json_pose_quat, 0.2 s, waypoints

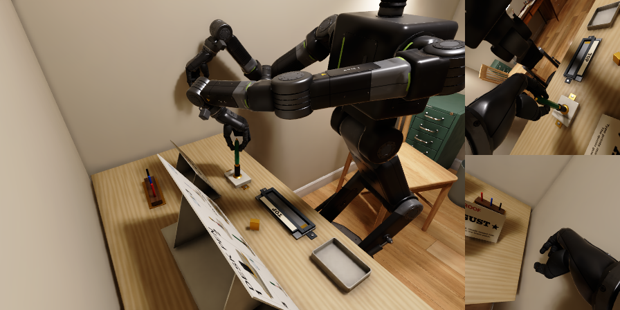R 507 -328 268, 0 0 -100, 100 0 0, 12, tips 15 28 125, 15 65 125, 6 44 75, -10 40 66, -21 39 59. L 422 -49 145, -1 -1 -100, 97 -24 -1, 11, tips 15 -33 125, 24 -59 125, 6 -59 125, -10 -40 66, -21 -39 60. Base. Camera 595 684 633, -17 -80 -57, -97 23 -3
{"right": {"position": [0.507, -0.328, 0.268], "rotation": [0.001, -0.707, -0.707, 0.000], "gripper": 0.012, "thumb": [0.015, 0.028, 0.125], "index": [0.015, 0.065, 0.125], "middle": [0.006, 0.044, 0.075], "ring": [-0.010, 0.040, 0.066], "little": [-0.021, 0.039, 0.059]}, "left": {"position": [0.422, -0.049, 0.145], "rotation": [0.001, 0.788, 0.615, -0.009], "gripper": 0.011, "thumb": [0.015, -0.033, 0.125], "index": [0.024, -0.059, 0.125], "middle": [0.006, -0.059, 0.125], "ring": [-0.010, -0.040, 0.066], "little": [-0.021, -0.039, 0.060]}, "base": [0.000, 0.000, 0.000]}

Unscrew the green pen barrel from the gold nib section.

{"right": {"position": [0.508, -0.326, 0.268], "rotation": [0.001, -0.707, -0.707, 0.001], "gripper": 0.011, "thumb": [0.014, 0.028, 0.124], "index": [0.015, 0.066, 0.125]}, "left": {"position": [0.424, -0.047, 0.146], "rotation": [-0.001, 0.805, 0.593, -0.001], "gripper": 0.000, "thumb": [0.015, -0.040, 0.123], "index": [0.023, -0.056, 0.125], "middle": [0.006, -0.056, 0.125], "ring": [-0.010, -0.041, 0.066], "little": [-0.022, -0.039, 0.059]}, "base": [0.000, 0.000, -0.001]}
